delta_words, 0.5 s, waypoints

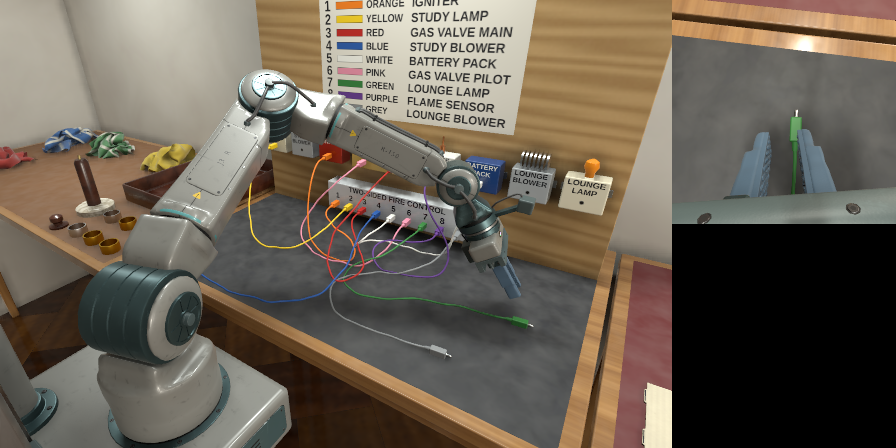R 312 455 615, 49 84 -22, -38 -2 -93, 22. Base. Camera 528, -1 46 89, 100 3 0

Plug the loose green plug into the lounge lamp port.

R right 8 down 19 near 14 cw 5 tipright 1 B500500500
